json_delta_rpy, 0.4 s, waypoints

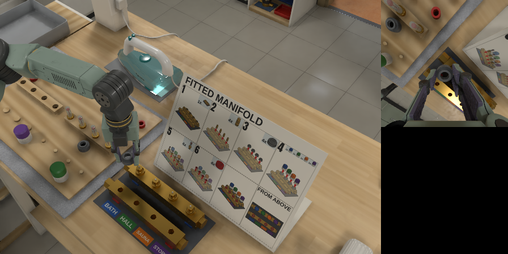R 627 -270 109, 0 1 -100, 70 -72 -1, 34. Base. Camera 260 -825 981, 48 43 -76, 65 -76 -1

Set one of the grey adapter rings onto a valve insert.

{"arm": {"position": {"x": 13.2, "y": -25.8, "z": -9.4}, "rotation": {"roll": -0.4, "pitch": -0.2, "yaw": 11.0}, "grip": 0.01}}
